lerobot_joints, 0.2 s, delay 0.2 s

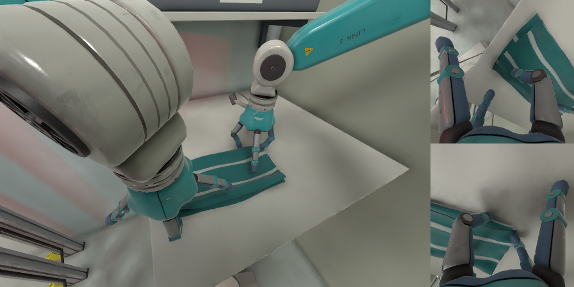R joints 76 36 -98 88 -98 59 -8, 453 -141 14, 1 2 -100, -21 -98 -3, 46, tips 0 -30 123, 92 0 112, 0 29 123, -96 0 108. L joints 82 21 -101 120 -118 76 133, 279 48 57, 15 5 -99, 97 19 16, 45, tips 0 29 123, 92 0 112, 0 -29 123, -96 0 108. Torso joints 496. Base. Head -6 42. Camera 159 -9 297, 74 -8 -67, -10 -99 0
{"right_j1.pos": 76.2, "right_j2.pos": 35.9, "right_j3.pos": -98.4, "right_j4.pos": 87.9, "right_j5.pos": -98.0, "right_j6.pos": 58.8, "right_j7.pos": -7.7, "right_grip.pos": 36, "right_thumb_x.pos": 0.0, "right_thumb_y.pos": -29.7, "right_thumb_z.pos": 123.1, "right_index_x.pos": 92.0, "right_index_y.pos": 0.0, "right_index_z.pos": 112.2, "right_middle_x.pos": 0.0, "right_middle_y.pos": 29.3, "right_middle_z.pos": 122.7, "right_ring_x.pos": -96.1, "right_ring_y.pos": 0.0, "right_ring_z.pos": 108.4, "left_j1.pos": 82.1, "left_j2.pos": 21.0, "left_j3.pos": -100.6, "left_j4.pos": 119.6, "left_j5.pos": -117.9, "left_j6.pos": 76.2, "left_j7.pos": 132.5, "left_grip.pos": 35, "left_thumb_x.pos": 0.0, "left_thumb_y.pos": 29.1, "left_thumb_z.pos": 122.8, "left_index_x.pos": 92.1, "left_index_y.pos": 0.0, "left_index_z.pos": 112.2, "left_middle_x.pos": 0.0, "left_middle_y.pos": -28.9, "left_middle_z.pos": 123.0, "left_ring_x.pos": -95.9, "left_ring_y.pos": 0.0, "left_ring_z.pos": 108.4, "t1.pos": 496.5, "forward.pos": 0.0, "left.pos": 0.0, "turn_left.pos": 0.0, "pan.pos": -6.0, "tilt.pos": 42.1}

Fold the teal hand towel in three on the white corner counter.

{"right_j1.pos": 76.0, "right_j2.pos": 35.3, "right_j3.pos": -98.5, "right_j4.pos": 86.8, "right_j5.pos": -97.1, "right_j6.pos": 58.9, "right_j7.pos": -11.7, "right_grip.pos": 36, "right_thumb_x.pos": 0.0, "right_thumb_y.pos": -29.8, "right_thumb_z.pos": 123.1, "right_index_x.pos": 95.8, "right_index_y.pos": 0.0, "right_index_z.pos": 108.3, "right_middle_x.pos": 0.0, "right_middle_y.pos": 29.2, "right_middle_z.pos": 123.1, "right_ring_x.pos": -96.3, "right_ring_y.pos": 0.0, "right_ring_z.pos": 108.1, "left_j1.pos": 82.1, "left_j2.pos": 21.0, "left_j3.pos": -100.6, "left_j4.pos": 119.6, "left_j5.pos": -117.9, "left_j6.pos": 76.2, "left_j7.pos": 132.4, "left_grip.pos": 36, "left_thumb_x.pos": 0.0, "left_thumb_y.pos": 29.7, "left_thumb_z.pos": 122.8, "left_index_x.pos": 96.0, "left_index_y.pos": 0.0, "left_index_z.pos": 108.2, "left_middle_x.pos": 0.0, "left_middle_y.pos": -29.7, "left_middle_z.pos": 123.0, "left_ring_x.pos": -95.9, "left_ring_y.pos": 0.0, "left_ring_z.pos": 108.3, "t1.pos": 496.3, "forward.pos": 0.1, "left.pos": 0.0, "turn_left.pos": 0.0, "pan.pos": -6.0, "tilt.pos": 42.0}
